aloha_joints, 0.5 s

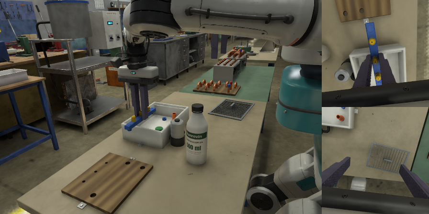R joints 120 53 -98 115 -67 97 -118, 381 -221 274, 0 0 -100, 0 -100 0, 128. L joints 99 26 -108 78 -79 79 -39, 538 150 113, -1 1 -100, 100 2 -1, 19. Torso joints 242. Base. Camera 133 704 409, 47 -80 -37, -87 -49 -5
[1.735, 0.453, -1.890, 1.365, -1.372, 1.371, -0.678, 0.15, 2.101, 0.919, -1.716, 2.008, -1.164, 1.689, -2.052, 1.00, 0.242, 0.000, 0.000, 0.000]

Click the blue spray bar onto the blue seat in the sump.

[1.690, 0.159, -1.876, 1.116, -1.336, 1.371, -0.631, 0.00, 2.100, 0.919, -1.717, 2.009, -1.164, 1.687, -2.052, 1.00, 0.242, 0.000, 0.000, 0.000]
